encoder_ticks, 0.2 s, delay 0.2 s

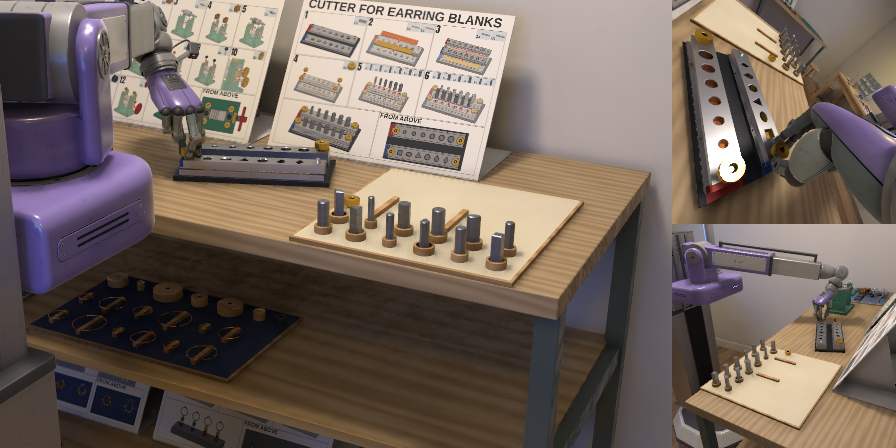R joints -25 81 207 -24 -112 139, 624 181 52, -2 -3 -100, -45 -89 3, 18, tips 14 31 121, 23 63 123, 7 64 122, -8 29 64, -17 31 57. Torso joints 702. Base. Camera -864 -854 626, 83 42 -37, 45 -89 1
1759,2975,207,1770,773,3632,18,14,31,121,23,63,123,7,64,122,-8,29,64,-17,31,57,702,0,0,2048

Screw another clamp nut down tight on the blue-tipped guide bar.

1742,2971,184,1705,840,3502,20,14,30,122,24,64,123,7,65,123,-8,29,64,-17,31,57,702,0,0,2048
